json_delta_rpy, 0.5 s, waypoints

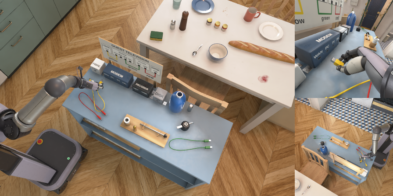R 545 -269 57, 59 -2 -81, 0 -100 2, 11, tips 12 27 105, 20 51 105, 5 51 105, -8 37 47. Base. Camera 63 -854 1352, 38 19 -91, 47 -88 1

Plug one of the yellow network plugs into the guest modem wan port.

{"arm": {"position": {"x": 33.1, "y": 1.0, "z": -17.0}, "rotation": {"roll": -4.9, "pitch": 15.8, "yaw": -4.2}, "grip": 0.00, "thumb": {"thumb_x": 1.2, "thumb_y": 13.5, "thumb_z": -4.4}, "index": {"index_x": -1.0, "index_y": -5.9, "index_z": -2.0}, "middle": {"middle_x": 0.3, "middle_y": -6.0, "middle_z": -2.3}, "ring": {"ring_x": 0.0, "ring_y": 0.1, "ring_z": 0.0}}}
